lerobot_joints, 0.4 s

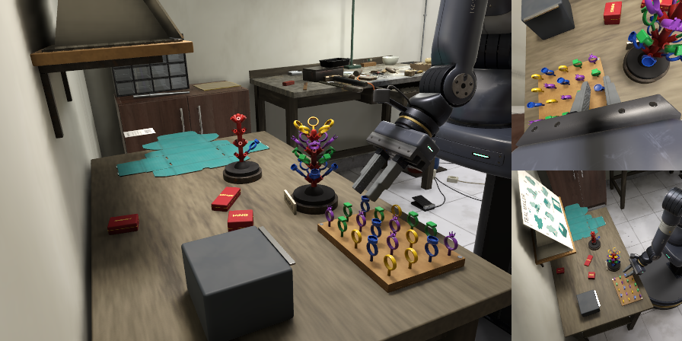R joints -21 44 122 -145 32 -11, 480 88 867, 70 -6 -71, -9 -100 0, 27. Torso joints 521. Base. Camera 918 552 1151, -41 -84 -36, -89 46 -6
{"j1.pos": -21.0, "j2.pos": 43.8, "j3.pos": 122.2, "j4.pos": -144.5, "j5.pos": 32.3, "j6.pos": -11.4, "grip.pos": 25, "t1.pos": 521.4, "forward.pos": 0.0, "left.pos": 0.0, "turn_left.pos": 0.0}

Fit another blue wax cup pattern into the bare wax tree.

{"j1.pos": -21.1, "j2.pos": 47.8, "j3.pos": 121.5, "j4.pos": -147.2, "j5.pos": 35.1, "j6.pos": -8.1, "grip.pos": 25, "t1.pos": 521.4, "forward.pos": 0.0, "left.pos": 0.0, "turn_left.pos": 0.0}
